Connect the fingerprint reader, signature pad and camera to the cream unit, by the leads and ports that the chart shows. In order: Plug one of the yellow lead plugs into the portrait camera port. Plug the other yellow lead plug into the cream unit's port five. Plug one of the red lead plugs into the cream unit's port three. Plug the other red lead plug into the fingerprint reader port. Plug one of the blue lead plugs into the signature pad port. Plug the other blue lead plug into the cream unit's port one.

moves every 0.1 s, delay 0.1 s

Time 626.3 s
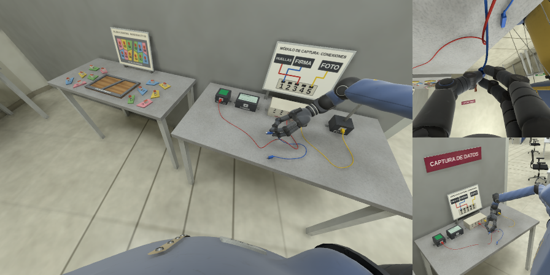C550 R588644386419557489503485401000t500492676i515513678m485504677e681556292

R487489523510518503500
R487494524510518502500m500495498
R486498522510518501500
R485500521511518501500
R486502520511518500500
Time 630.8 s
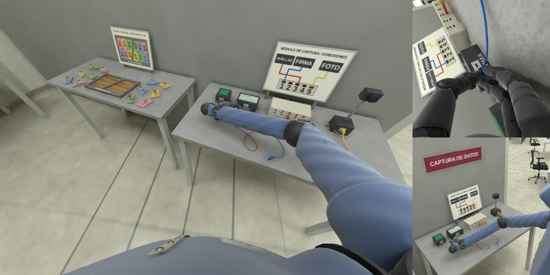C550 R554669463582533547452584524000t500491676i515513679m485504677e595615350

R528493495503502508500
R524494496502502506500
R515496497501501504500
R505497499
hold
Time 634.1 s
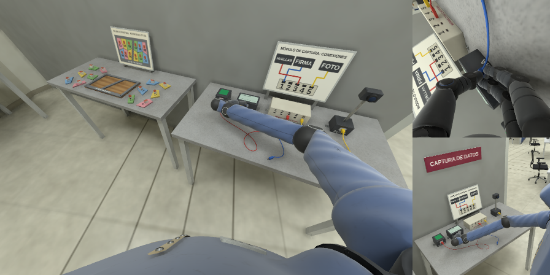C550 R566670467578542546443577527000t500492676i515513678m485504677e604618345

Rt500485501i500508499m500516501
Ri500507500m500510501
R498497499t500496500i500503500
hold
R497497499
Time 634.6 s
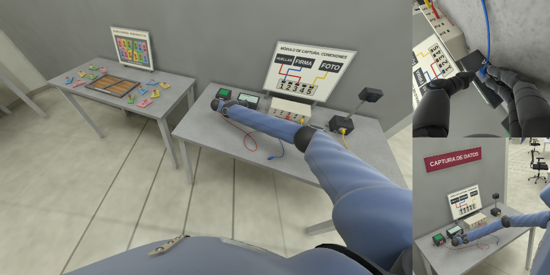C550 R566670466578542546443577527022t500477676i515522678m485520678e604618345

R492496499
R486495498
R485495497
R487496496
R493497497
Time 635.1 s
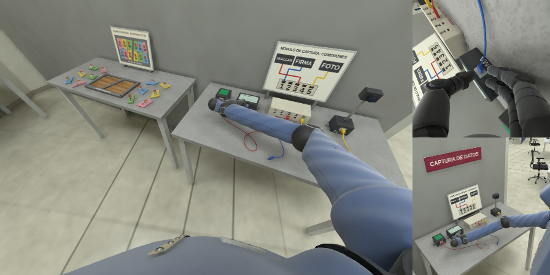C550 R561668466578542546443577527022t500477676i515522678m485521678e602618346

R497498499
hold
hold
hold
hold
R497494495501496499500
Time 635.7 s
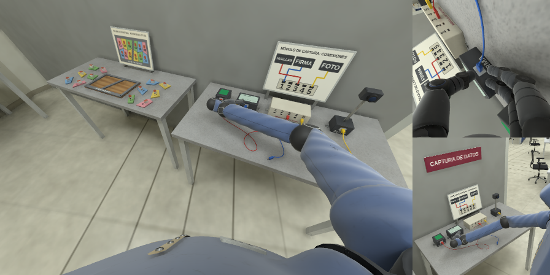C550 R560668465578542546443577527022t500477676i515522678m485521678e601618346

R495490491501492498500
R497487486501488497500
R498487482500485497500
R500489479500482496500
R501491478499482496500
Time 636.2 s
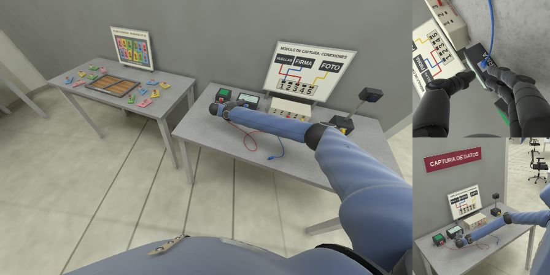C550 R558664460571538559442579519022t500477676i515522678m485521678e613613343

R503491478498482496500
R504492478498482496500
R505493478497481496500
R506494478496481496500
R506494478496482497500
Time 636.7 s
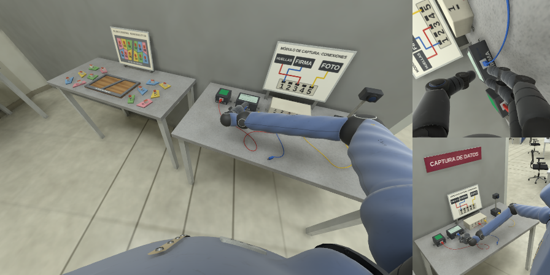C550 R559660448547535581447584494022t500477676i515522678m485521678e634598338

R507494478495482497500e535470481
R507495477494482496500e536473477
R507495477494482496500e534476475
R507495477494482497500e534477472
R508496477493482497500e535479468
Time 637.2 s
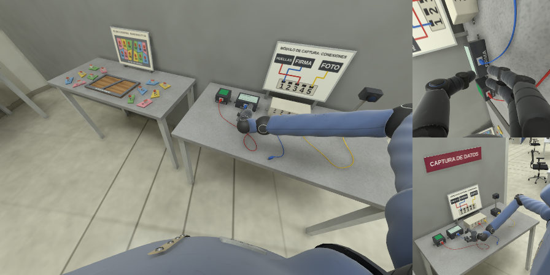C550 R562658437522541589458586471022t500477676i515522678m485521678e652579329

R509496477492483497500e534482466
R509496478491483497500e531483466
R509497478490483497500
R509496478490483497500
R509496478489483497500
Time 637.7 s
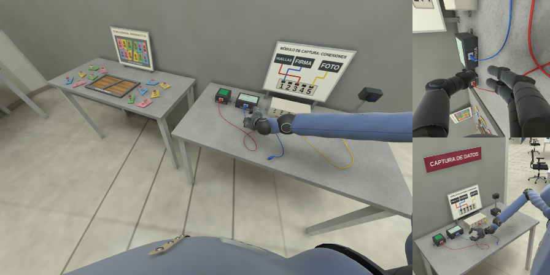C550 R566657425498553585476582448023t500477676i515522678m485521678e668569313

R509497477489484498500
R509497477488485498500
R510497478487485498500
R510497478486485498500e512479483
R510497478485486499500e508480487
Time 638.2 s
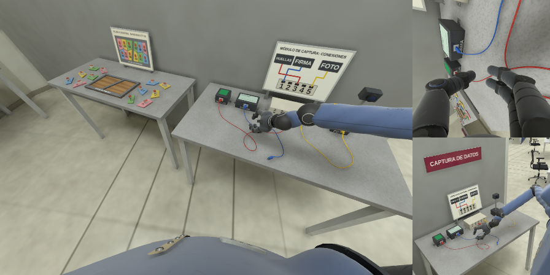C550 R571657413479569569497570429023t500477676i515522678m485521678e678560299

R511497478485487499500e507483489
R510498479485487499500
R510499478484488500500
R510498478483489501500
R510499479483489501500
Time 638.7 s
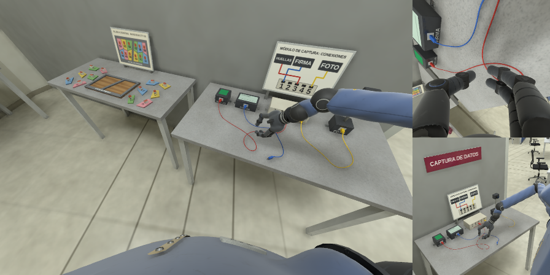C550 R576658400466584542516549414023t500477676i515522678m485521678e681551294

R509499479483490501500
R510500479482491502500
R510500479482492503500e492492512
R510502479482492503500
R509503479481493503500
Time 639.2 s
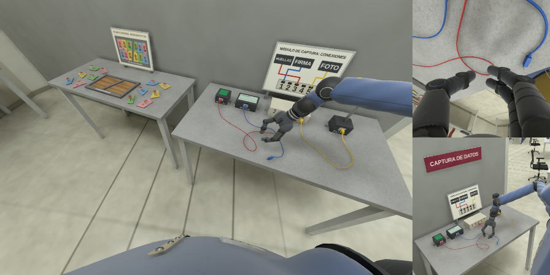C550 R581660388457590509529523407023t500477676i515522678m485521678e679549296

R509505479481494504500
R510504480481495505500
R510505480481496506500
R509506480482497506500
R508507481482498507500
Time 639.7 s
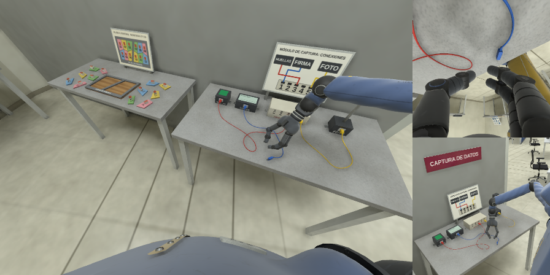C550 R586663377451584479537498407023t500477676i515522678m485521678e675549303

R508509482482499507500
R508512484482500507500e483510525
R506513487484501507500e483509525
R503511492488501506500e484511521
R501508496492501504500
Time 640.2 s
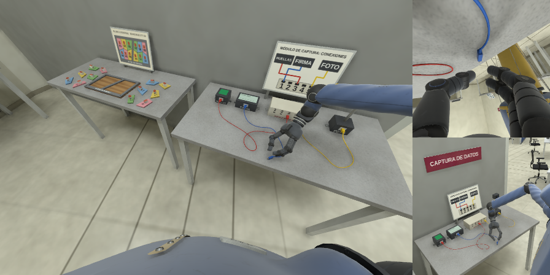C550 R591667367440565453539473412023t500477676i515522678m485521678e669551312

R500505497496500502500
hold
hold
hold
hold
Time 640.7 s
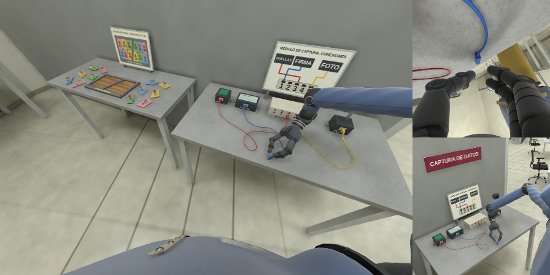C550 R591670366438560450540470413023t500477676i515522678m485521678e667554316

R503506500499499499500
R507513501499498499500
R505516501
R502514500t500504500i500496500m500496500
R501509498t500505500i500495500m500495500
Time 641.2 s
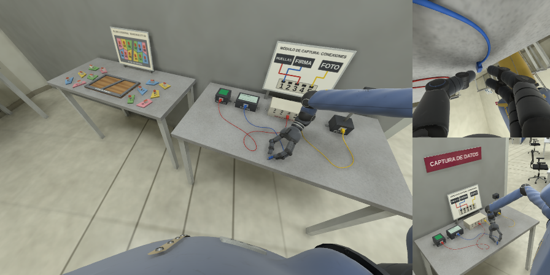C550 R593675367439560448541469415022t500477676i515522678m485521678e664556320

R500504498
Rt500505500i500495500m500495500
R498501499t500505500i500495500m500495500
Rt500505500i500495500m500495500
R499501499t500505500i500495500m500495500
